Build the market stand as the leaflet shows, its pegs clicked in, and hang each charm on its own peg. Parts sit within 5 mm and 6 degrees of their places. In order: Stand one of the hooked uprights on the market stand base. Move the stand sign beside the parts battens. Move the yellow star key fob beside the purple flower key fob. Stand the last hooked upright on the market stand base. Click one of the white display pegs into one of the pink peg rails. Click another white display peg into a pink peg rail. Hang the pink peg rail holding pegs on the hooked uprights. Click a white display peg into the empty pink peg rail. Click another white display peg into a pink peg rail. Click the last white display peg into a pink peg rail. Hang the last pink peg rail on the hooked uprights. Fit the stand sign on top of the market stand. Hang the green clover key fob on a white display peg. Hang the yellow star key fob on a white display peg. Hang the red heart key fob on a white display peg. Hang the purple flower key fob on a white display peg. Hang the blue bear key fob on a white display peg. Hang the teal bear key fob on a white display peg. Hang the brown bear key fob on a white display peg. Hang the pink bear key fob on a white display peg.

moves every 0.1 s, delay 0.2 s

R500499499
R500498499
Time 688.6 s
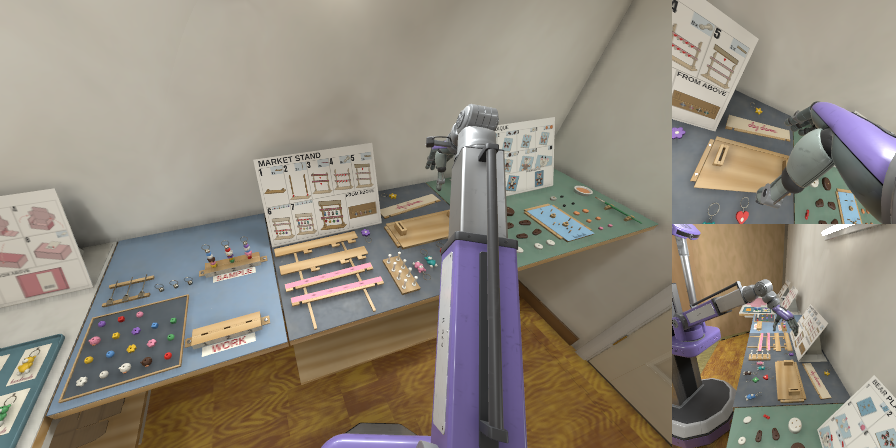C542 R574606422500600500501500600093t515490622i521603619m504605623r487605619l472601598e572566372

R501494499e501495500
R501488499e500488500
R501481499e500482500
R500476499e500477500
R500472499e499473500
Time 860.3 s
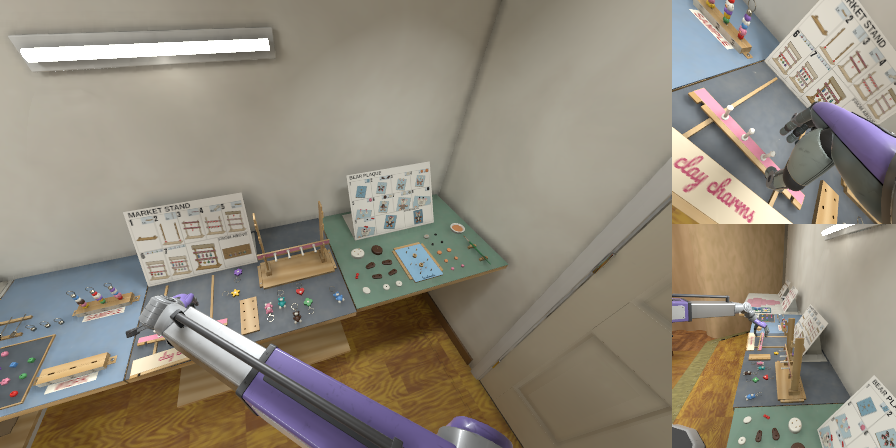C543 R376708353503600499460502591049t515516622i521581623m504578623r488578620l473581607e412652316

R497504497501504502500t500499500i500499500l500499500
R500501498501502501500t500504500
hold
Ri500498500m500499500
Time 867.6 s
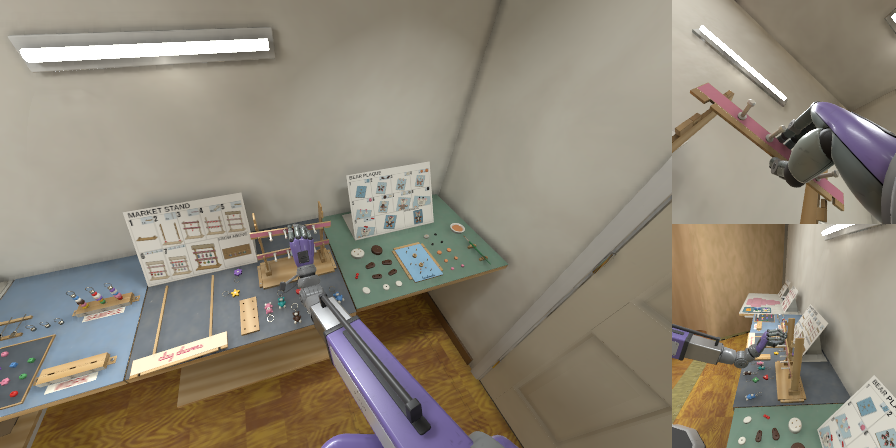C543 R462663412469500595500400500021t515528622i521564623m504564622r488563620l472560608e492679344

R498500508501499495500
R497500510501499496500
R497502511
R498504508
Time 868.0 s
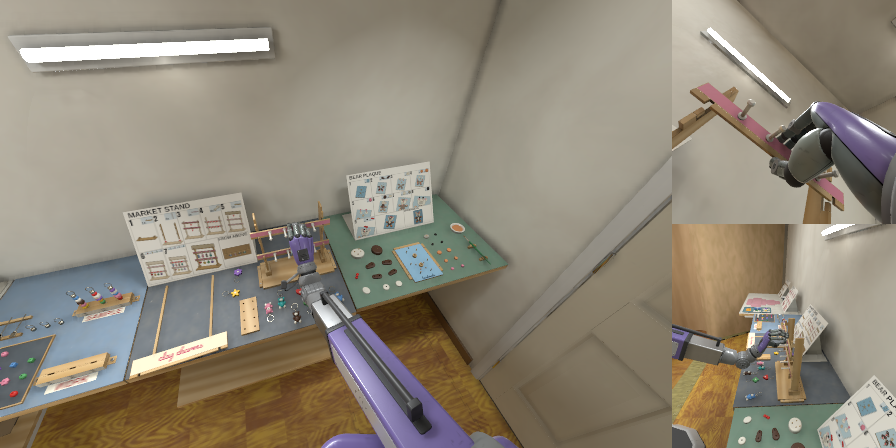C543 R461663416468501595495400499021t515528622i521564623m504564622r488563620l472560608e492679347

R499506504
R500508500
R501509499
R502508499
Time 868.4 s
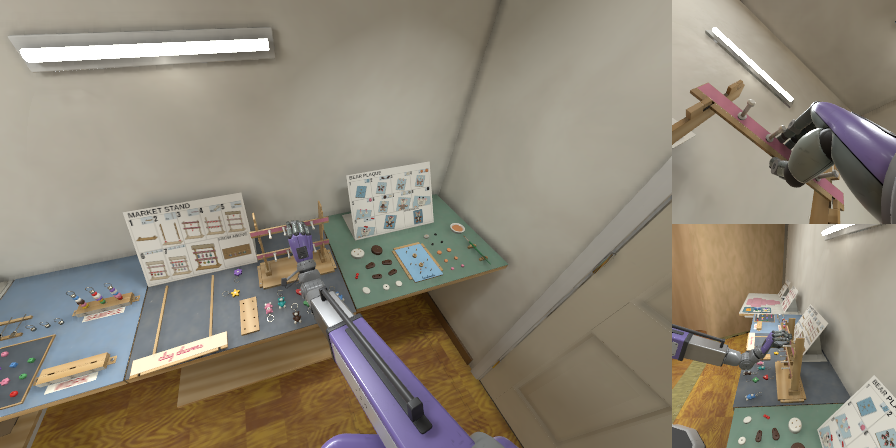C543 R460665418468500595494400498021t515528622i521564623m504564622r488563620l472560608e492681350

R502506500
R502504499
R501503498
R500502498
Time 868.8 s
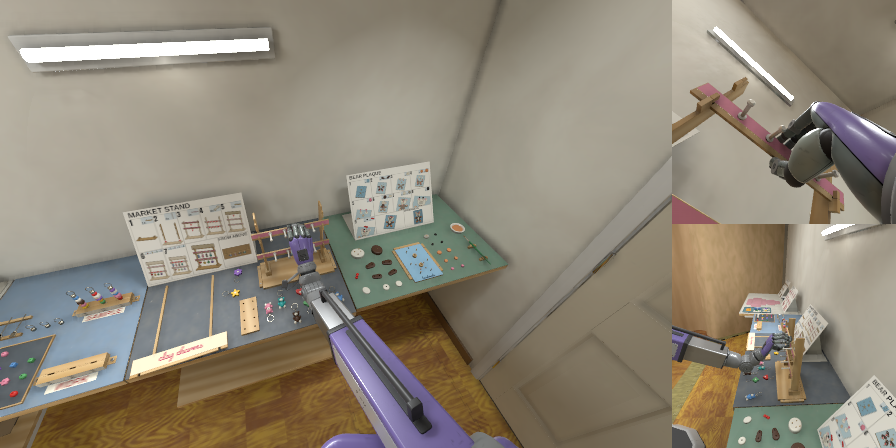C543 R460668418468500595494400498021t515528622i521564623m504564622r488563620l472560608e492683350

hold
R500501499
hold
Rt501520493i499486496
R500500499
hold
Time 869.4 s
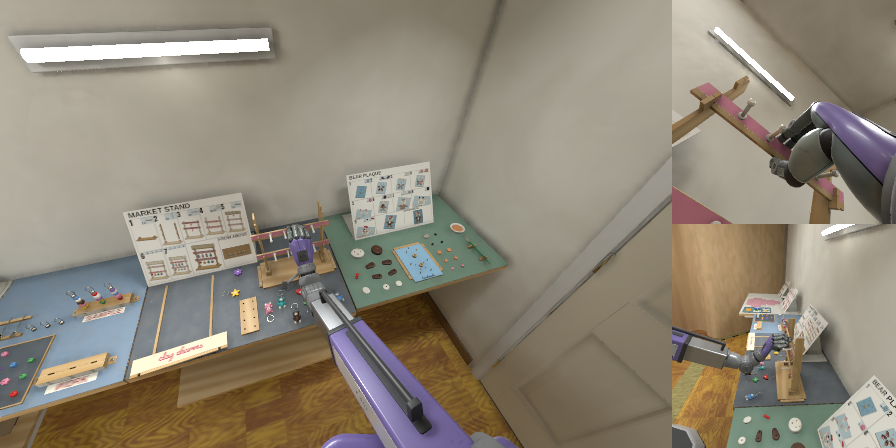C543 R460669418468500595494400498021t515528622i521564623m504564623r487563620l472560608e491684350

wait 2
Rt500510497i500493498m500497499r500498499
Rt500501500i500500501m501500500r500501500
Rt500499500m500501500l500501500
Ri500501500
Rt500499500m500501500r500501500l500502500
